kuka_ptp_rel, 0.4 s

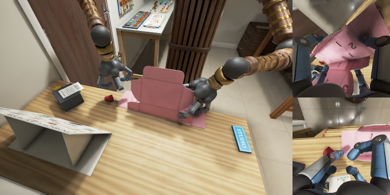R joints 63 86 -111 101 88 -65 -5, 646 -367 880, 0 13 -99, 74 67 9, 15, tips 0 0 178, 35 0 132, 0 34 132, -34 0 132. L joints 43 52 -87 98 71 -74 -43, 654 6 861, 0 -50 -87, 5 87 -50, 145, tips 0 83 178, 83 0 179, 0 -82 179, -84 -1 179. Torso joints 376. Base. Camera 1153 -67 1396, -66 -18 -73, -26 96 0

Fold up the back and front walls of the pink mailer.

R: PTP_REL {A1 -0.07, A2 -0.03, A3 0.01, A4 -0.14, A5 0.05, A6 -0.03, A7 -0.08}
L: PTP_REL {A1 -0.03, A2 -0.23, A3 -0.12, A4 -0.43, A5 -0.14, A6 0.22, A7 -0.36}
L: GRIP(148.3)
